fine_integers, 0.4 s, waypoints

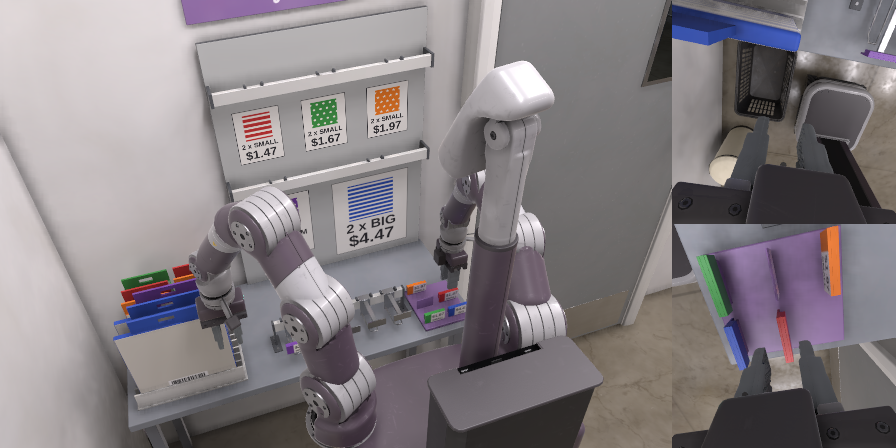R 496 -262 94, 0 0 -100, 100 0 0, 30. L 342 355 266, 0 0 -100, 0 -100 0, 30. Base. Camera -511 324 1184, 77 -21 -61, -30 -95 -6
49594,-26245,9402,-22196,-22205,-36,3029,34155,35460,26584,-31374,15,31,3005,0,0,0

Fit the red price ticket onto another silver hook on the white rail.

49733,-26530,9330,-22201,-22216,-5,3029,34145,35509,26566,-31377,18,39,3005,9,13,-2
